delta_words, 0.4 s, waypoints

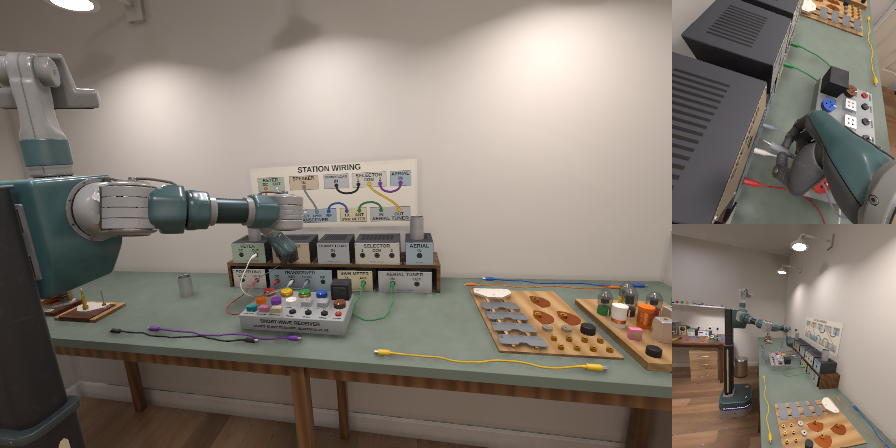R -218 389 1171, -18 90 40, 89 32 -32, 0, tips 19 35 106, 19 56 108, 6 45 62, -10 43 55, -23 43 50. Base. Camera 529, -1 21 98, 100 6 0

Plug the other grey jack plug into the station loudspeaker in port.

R right 3 away 14 tipnear 3 cw 2 tipleft 1t501512494i502489494m500500500r500500500l501500500 B500500500
